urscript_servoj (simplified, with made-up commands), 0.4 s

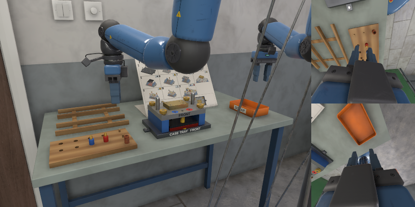R joints 28 -6 114 0 -108 0, 355 -362 184, 0 0 -100, -46 -89 0, 37. L joints 13 3 102 0 -105 -129, 441 298 168, 0 0 -100, -90 43 0, 26. Torso joints 843. Base. Camera -254 520 384, 83 -46 -31, -48 -88 -1
right: servoj([0.4911, -0.1071, 1.9979, 0.0014, -1.8907, -0.0076])
right: rq_move(154)
left: servoj([0.2276, 0.0465, 1.7816, 0.0049, -1.8261, -2.2438])
left: rq_move(185)
set_torso([0.843])
set_base([0.000, 0.000, 0.0000])

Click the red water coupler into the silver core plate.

right: servoj([0.4921, -0.1066, 1.9966, 0.0013, -1.8902, -0.0086])
left: servoj([0.3535, 0.0626, 1.5866, 0.0039, -1.6485, -2.3575])
